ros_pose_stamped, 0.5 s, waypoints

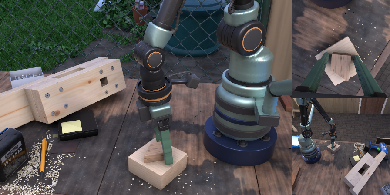R 178 119 57, -13 -9 -99, -36 93 -4, 58. Camera 132 721 526, 12 -86 -49, -99 -14 -1
pose: {position: {x: 0.1784, y: 0.1186, z: 0.0569}, orientation: {x: 0.179, y: -0.981, z: 0.032, w: 0.073}}
gripper: {position: 0.0577}

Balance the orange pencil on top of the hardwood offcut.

pose: {position: {x: 0.1987, y: 0.1194, z: 0.0796}, orientation: {x: 0.158, y: -0.985, z: 0.030, w: 0.070}}
